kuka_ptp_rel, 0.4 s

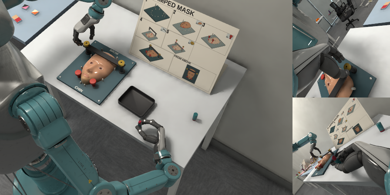R joints -3 42 2 70 135 -80 -24, 349 -319 52, -20 98 -8, 98 21 0, 9, tips 16 34 124, 24 58 125, 7 59 125. L joints 87 15 -97 63 110 -108 -140, 448 137 99, 0 0 -100, 98 -19 0, 35, tips 15 -22 124, 24 -72 125, 7 -72 126. Torso joints 350. Base. Camera -46 -733 1154, 38 38 -84, 72 -69 2

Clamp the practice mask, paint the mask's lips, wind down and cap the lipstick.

R: PTP_REL {A1 -0.88, A2 0.51, A3 0.67, A4 1.78, A5 0.30, A6 0.64, A7 1.00}
R: GRIP(0.0)
R: SET_thumb({thumb_x -0.1, thumb_y -4.1, thumb_z 1.5})
R: SET_index({index_x 0.5, index_y 1.3, index_z 0.6})
R: SET_middle({middle_x 0.1, middle_y 1.3, middle_z 1.1})
L: PTP_REL {A1 -0.06, A2 -0.04, A3 0.49, A4 -0.03, A5 0.80, A6 0.19, A7 2.15}
L: GRIP(35.7)
L: SET_middle({middle_x 0.0, middle_y 0.9, middle_z -1.0})
